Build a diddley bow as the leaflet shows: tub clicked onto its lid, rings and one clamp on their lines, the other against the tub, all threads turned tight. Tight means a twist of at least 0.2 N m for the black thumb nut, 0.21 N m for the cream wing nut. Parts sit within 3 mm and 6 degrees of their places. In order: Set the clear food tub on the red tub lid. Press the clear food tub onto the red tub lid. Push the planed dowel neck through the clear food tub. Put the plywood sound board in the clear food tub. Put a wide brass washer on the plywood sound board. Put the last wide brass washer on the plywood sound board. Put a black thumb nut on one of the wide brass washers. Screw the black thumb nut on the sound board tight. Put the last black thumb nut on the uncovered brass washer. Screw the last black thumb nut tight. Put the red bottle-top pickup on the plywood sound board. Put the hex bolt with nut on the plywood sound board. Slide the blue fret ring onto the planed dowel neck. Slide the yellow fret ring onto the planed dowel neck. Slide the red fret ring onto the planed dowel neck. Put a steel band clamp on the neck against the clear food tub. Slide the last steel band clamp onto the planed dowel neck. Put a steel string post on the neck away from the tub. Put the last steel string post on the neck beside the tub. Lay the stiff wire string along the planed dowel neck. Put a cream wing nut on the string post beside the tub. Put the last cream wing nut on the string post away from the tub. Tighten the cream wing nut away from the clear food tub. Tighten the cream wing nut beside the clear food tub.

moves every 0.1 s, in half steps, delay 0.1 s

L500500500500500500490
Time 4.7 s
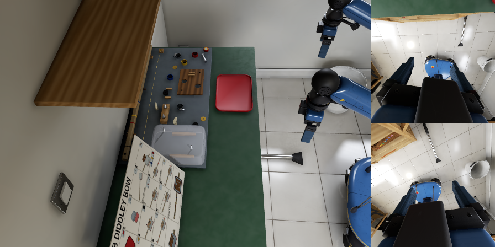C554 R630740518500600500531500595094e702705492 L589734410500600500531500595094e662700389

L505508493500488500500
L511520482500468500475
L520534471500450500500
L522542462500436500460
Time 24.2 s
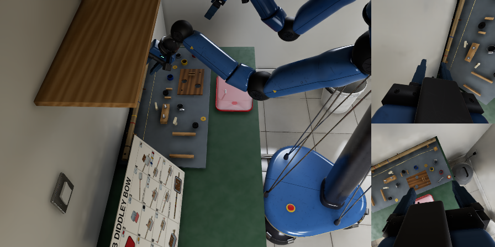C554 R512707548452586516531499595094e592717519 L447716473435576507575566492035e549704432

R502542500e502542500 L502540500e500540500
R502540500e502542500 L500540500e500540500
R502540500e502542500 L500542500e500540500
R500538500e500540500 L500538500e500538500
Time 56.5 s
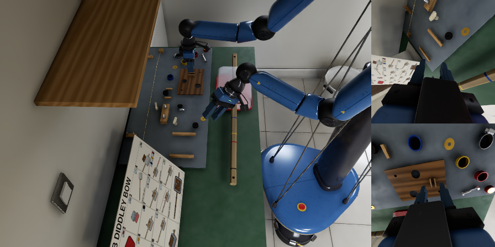C554 R487773533501600499508500600033e564707516 L505754443440576475571565528040e607717414

R500500500
hold
R500500498500500502497
R502516498
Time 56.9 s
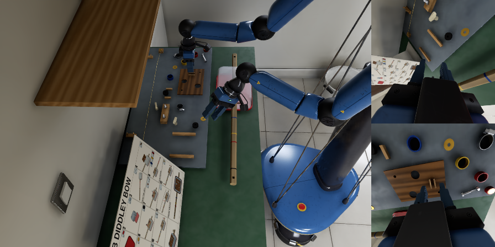C554 R487774534500600499508501600033e565707516 L505754443440576475571565528040e607717414

R504534497502502500496
R504534497
R502526498
R500520500
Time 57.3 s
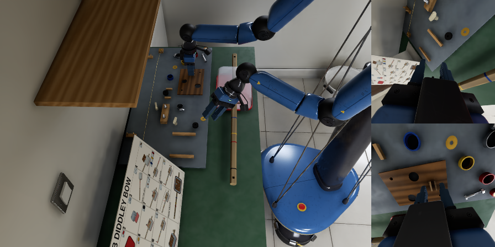C554 R488780533500600500509500600033e564707516 L505754443440576475571565528040e607717414

R500516500
R500508500
hold
R500500500
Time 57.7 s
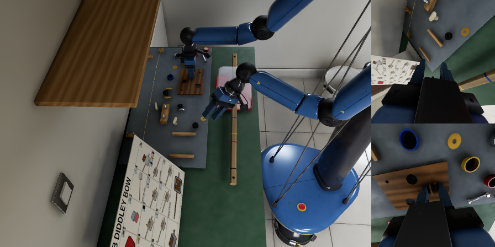C554 R488783533500600500509500600029e564706516 L505754443440576475571565528040e607717414

R500500500500500502479
hold
R502498500500500500500
hold
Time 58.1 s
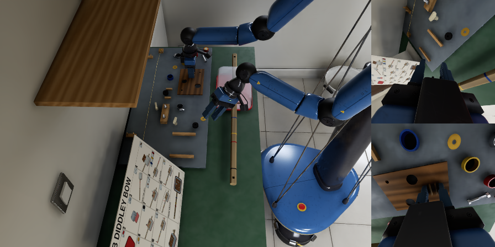C554 R488783533499600500509500600028e564707516 L505754443440576475571565528040e607717414

hold
R500500500
R500492500
R500478500
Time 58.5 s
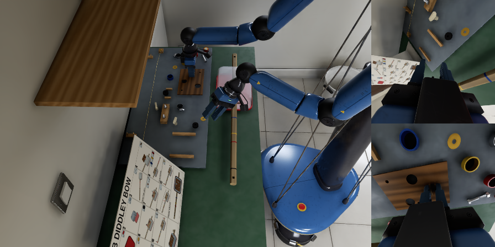C554 R488782533500600500509500600016e564707516 L505754443440576475571565528040e607717414

R500466500
R500462500
R502470500
hold
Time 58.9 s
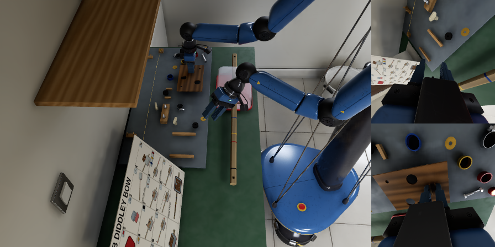C554 R488775533500600501509499600016e566708515 L505754443440576475571565528040e607717414

hold
hold
hold
R506470497
R515440494
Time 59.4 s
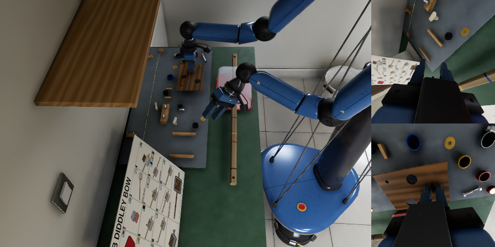C554 R488774533500600500509500600016e566708515 L505754443440576475571565528040e607717414

R532420487
R553418479
R580444471
R602476464
